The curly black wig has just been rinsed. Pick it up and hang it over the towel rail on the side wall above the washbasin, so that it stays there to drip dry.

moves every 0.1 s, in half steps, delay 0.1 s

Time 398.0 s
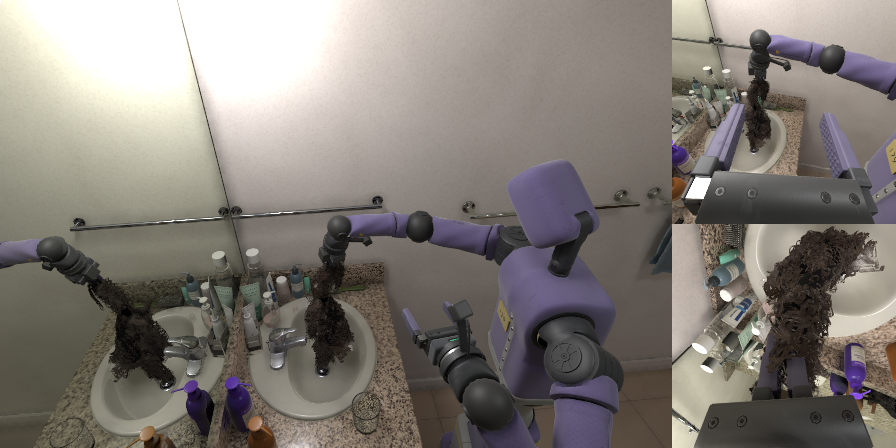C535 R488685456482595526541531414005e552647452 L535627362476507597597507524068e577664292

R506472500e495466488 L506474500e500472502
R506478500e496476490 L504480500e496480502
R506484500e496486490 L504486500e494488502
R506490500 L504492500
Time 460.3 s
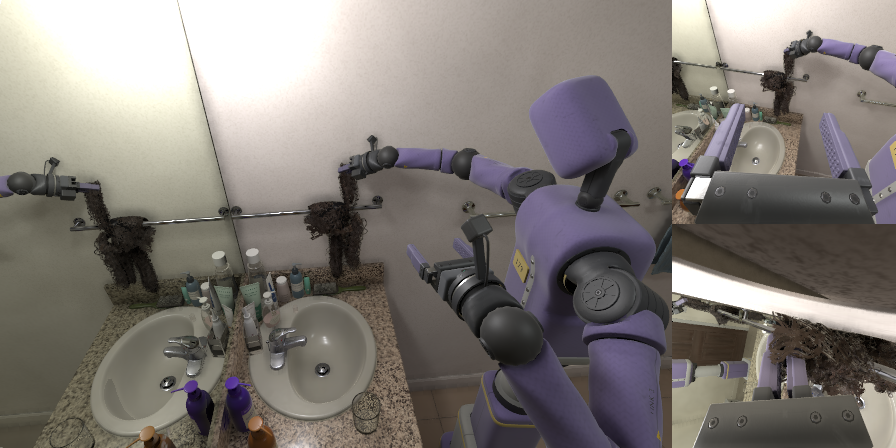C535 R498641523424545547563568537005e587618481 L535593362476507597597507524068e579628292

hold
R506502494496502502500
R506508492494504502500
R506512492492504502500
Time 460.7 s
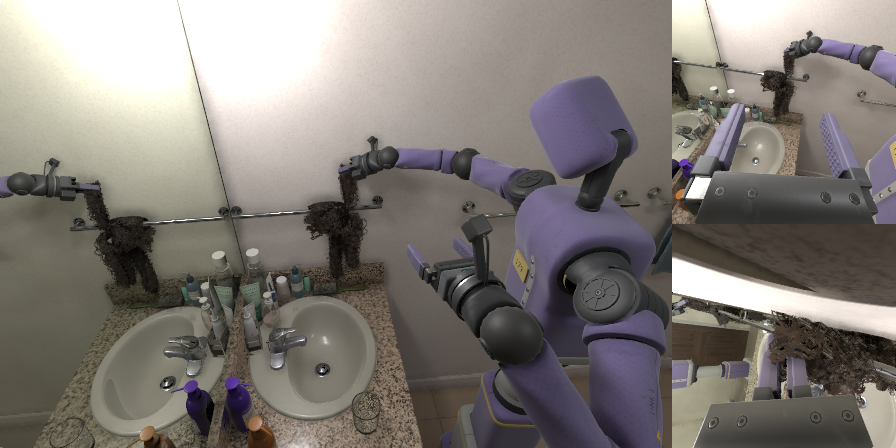C535 R498641522424545547563569535005e588618481 L535593362476507597597507524068e579628292

R506512492490504502500
R508512492490504502500
R508514492492504502500
R508512492492504502500
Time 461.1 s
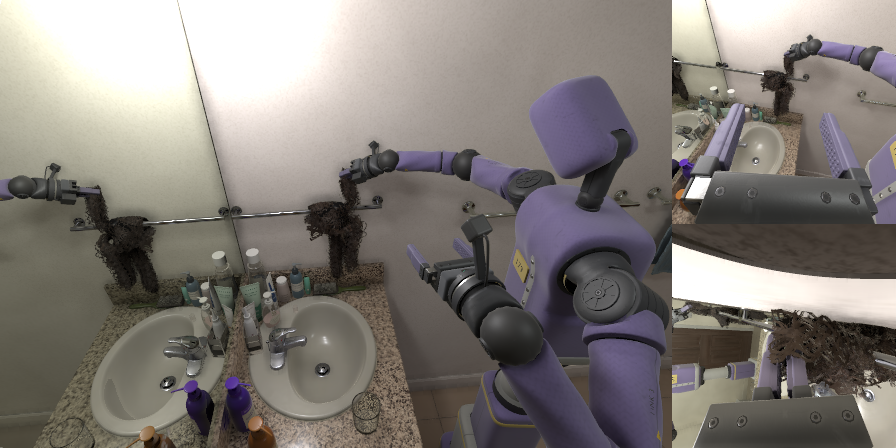C535 R499645521425547546563572528005e588618481 L535593362476507597597507524068e579628292

R506512492492506500500
R506512492492506500500
R506510492492504502500
R506504494
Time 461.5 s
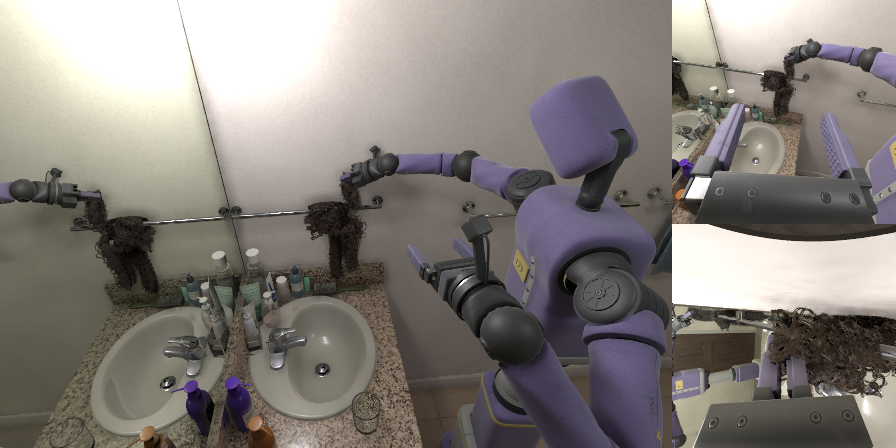C535 R499648520426549546563574522005e588619481 L535593362476507597597507524068e579628292

R504500496498500500500
hold
R504498496
hold
hold
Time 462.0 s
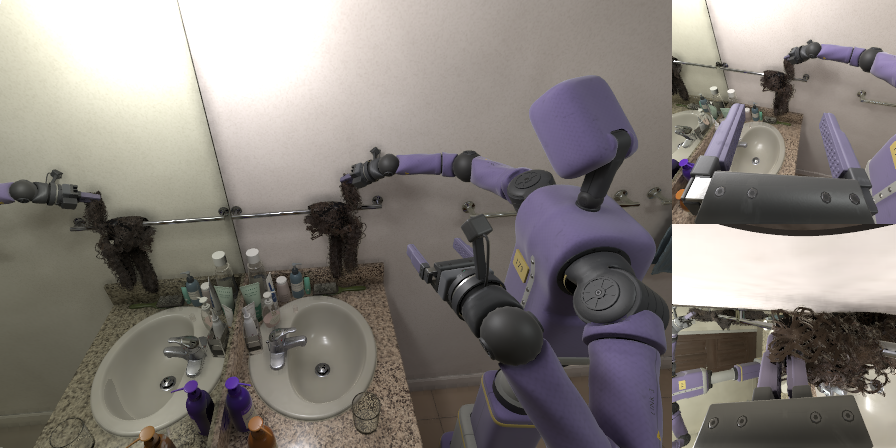C535 R499648520426550545563575520005e588619481 L535593362476507597597507524068e579628292

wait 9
L504502496
Re494502498 L504506496e496508502
R504496496e496506500 L504512498e496514502
Re496514500 L504516498e496518500
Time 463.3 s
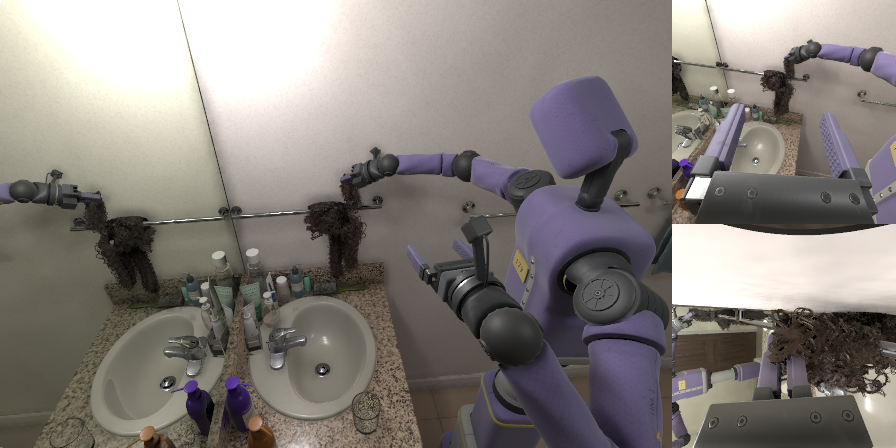C535 R499648520426550545563575520005e588619481 L535593362476507597597507524068e579629292

Re496518500 L504520496e496522500
Re496520500 L504526496e496528502
Re494524498 L504530496e496532502
Re494528498 L504532496e496536502
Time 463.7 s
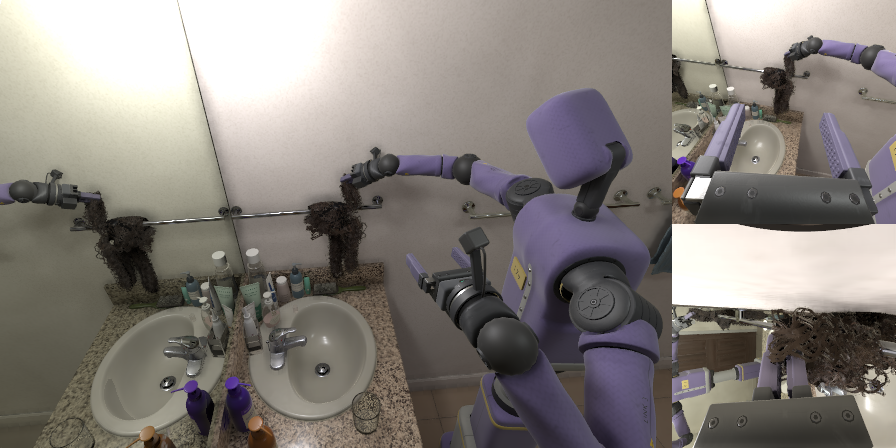C535 R499648520426550545563575520005e589623482 L535598362476507597597507524068e579634291

R504496498e494530498 L504536496e496538502
Re492530498 L504540496e498540502
Re492528498 L504540496e498540502
Re490528498 L504542498e498540502
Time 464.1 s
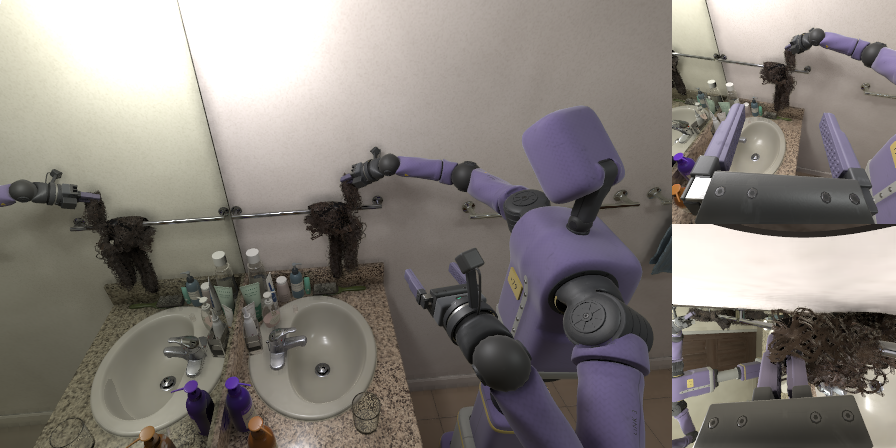C535 R500648520426550545563575520005e589629482 L535606362476507597597507524068e579642291

Re488530497 L504542498e500542500
Re488530497 L504540496e498540500
Re486532497 L504540496e496540500
Re484534495 L504538496e494542502
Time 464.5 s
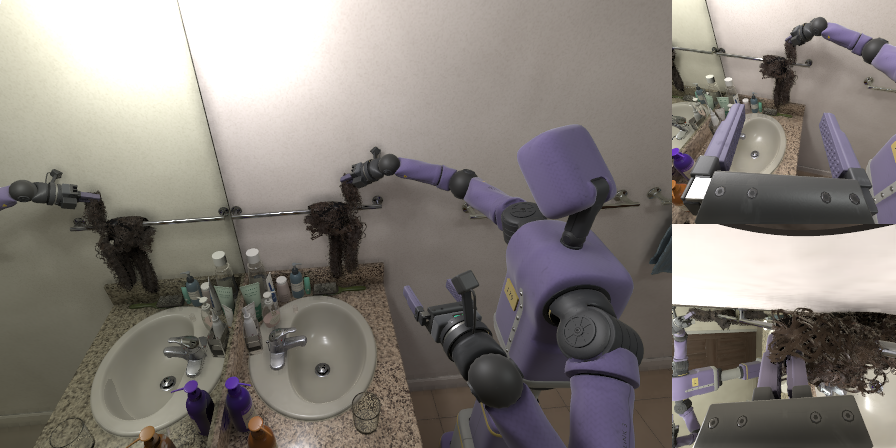C535 R500648520426550545563575520005e588635482 L535616362476507597597507524068e579651291

Re484532495 L504536496e494540502
Re484530495 L504534498e494538500
Re482530495 L504530498e492534500
Re484524495 L504526496e494530502
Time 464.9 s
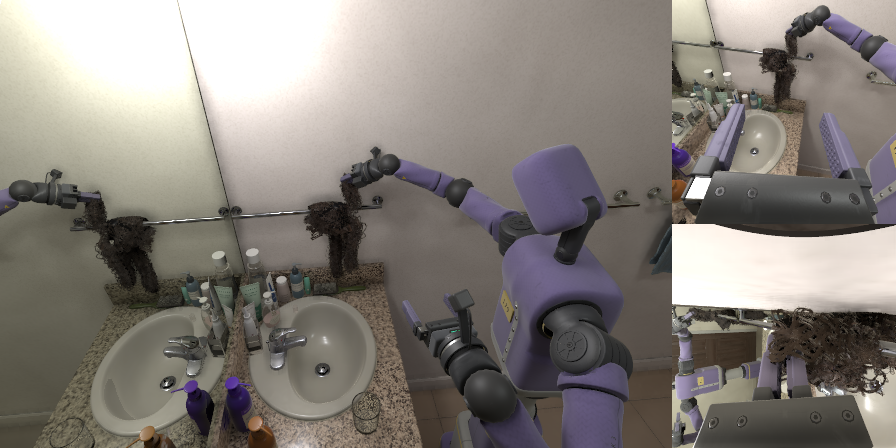C535 R500648520426550545563575520005e586642481 L535624362476507597597507524068e579659291

Re486518495 L504522496e496524502
Re488514497 L504518498e496520502
R504500496 L504514498e498514500
Le498508500
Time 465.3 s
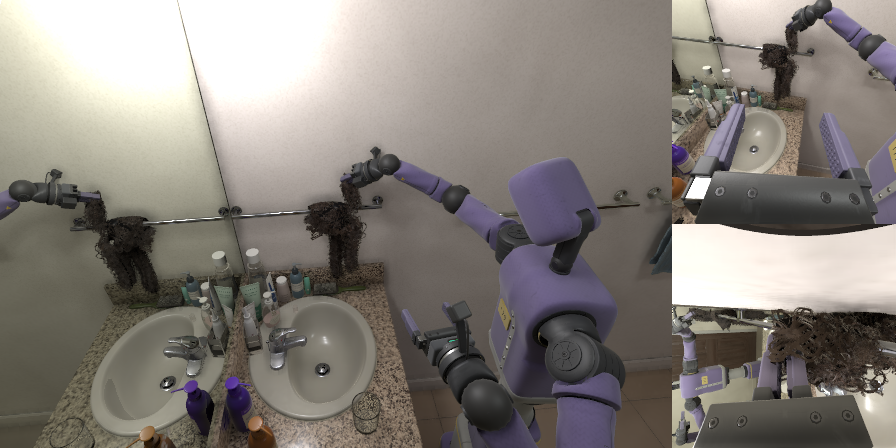C535 R500648520426550545563575520005e584646481 L535629362476507597597507524068e578665291

L504502496
hold
hold
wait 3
R503504488504498498500
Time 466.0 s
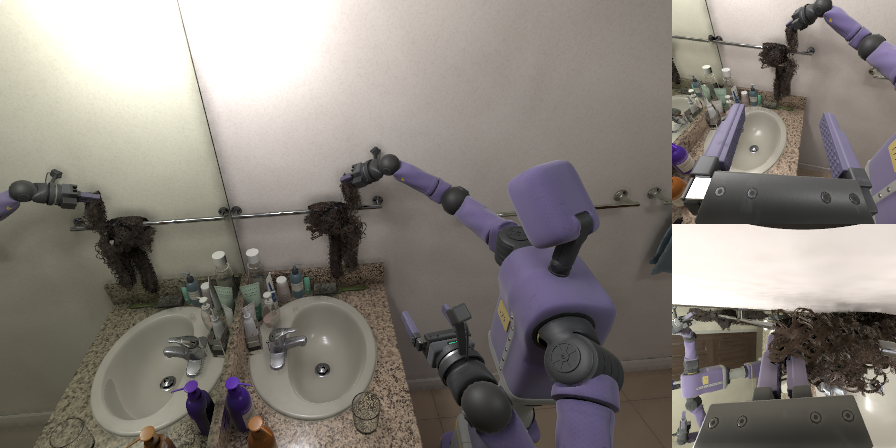C535 R500648520426550545563575520005e583647481 L535630362476507597597507524068e579665291

R505508476508494496500
R506512468512492493500
R506514462512490491500
R504516460512490489500
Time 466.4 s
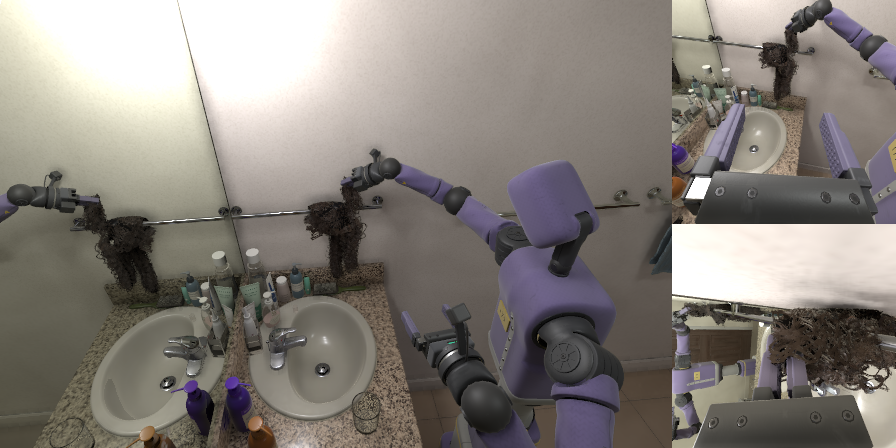C535 R500650516426550546565572527005e586648482 L535630362476507597597507524068e579665291

R504518462513490489500
R504520464513488489500
R504522464513488489500
R504524466514488491500
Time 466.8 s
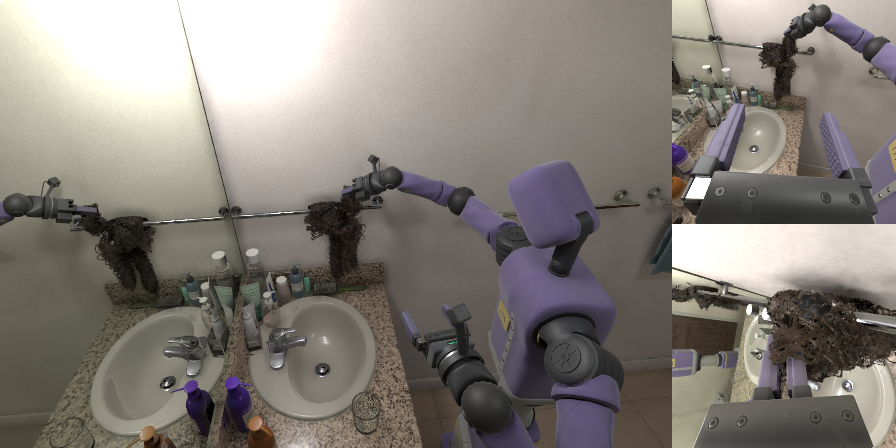C535 R500654508426551544567563538005e588648482 L535630362476507597597507524068e578665291

R507526470512486491500
R505530472512486489500
R505530474512486489500 L504500498
R505532474513486489500
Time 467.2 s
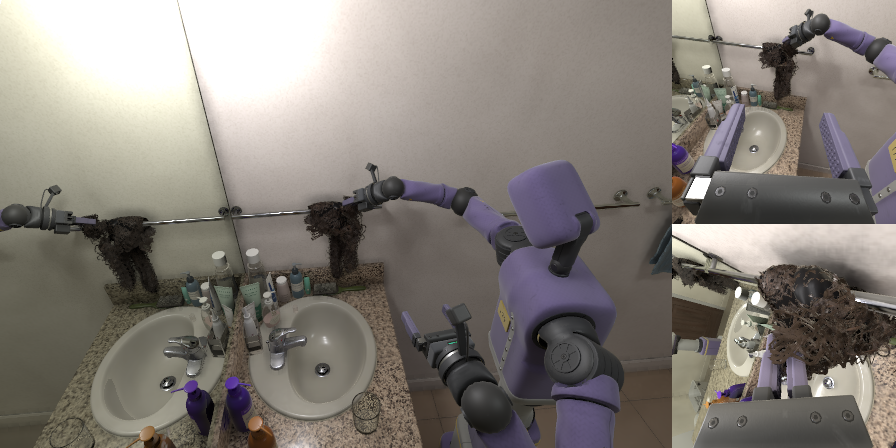C535 R501660502426552542567554551005e591649483 L535630362476507597597507524068e578665291

R503532476514486491500
R503526478510488492500
R505520482508490494500
R504512490
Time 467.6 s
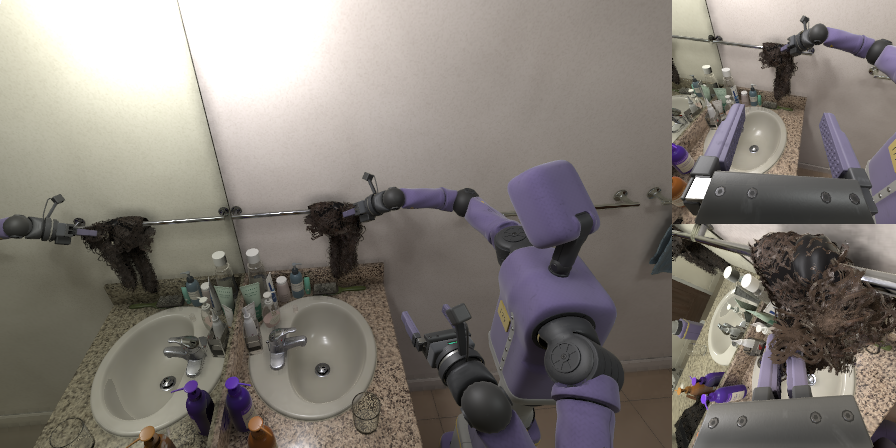C535 R501667497426554540565544562005e592650483 L535630362476507597597507524068e578665291

R504502496
R504498498500498500500
hold
R502498498
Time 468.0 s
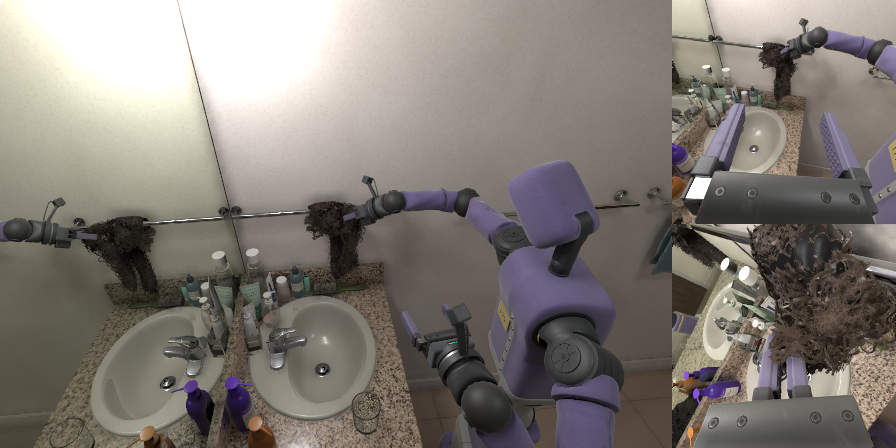C535 R501669496425554539564542564005e592651483 L535630362476507597597507524068e579665291

hold
hold
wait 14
R504510498506496496500
R504526496510492494500
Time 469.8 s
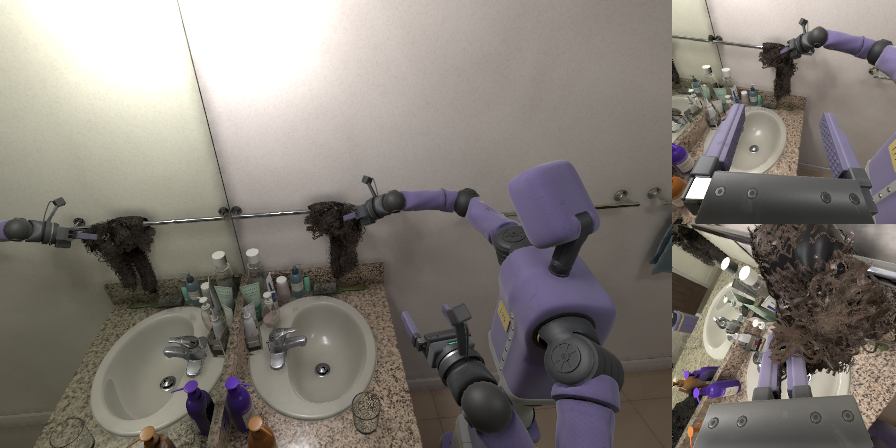C535 R501669496425554538564542565005e592651483 L535630362476507597597507524068e579665291

R504536496512488491500
R502540496514486491500
R502542496514486491500
R504542498514488491500
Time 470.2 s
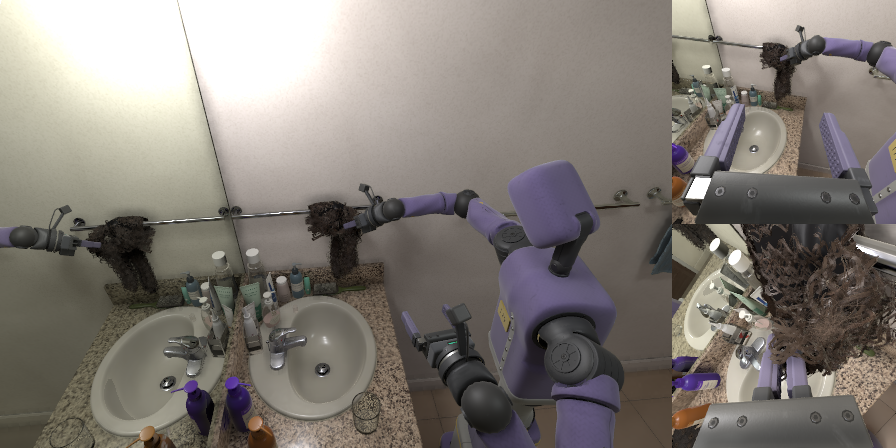C535 R501678495425555537560531574005e593652483 L535630362476507597597507524068e579665291

R504542502512488491500
R502540504512488491500
R502536504512490493500
R502532506510492494500
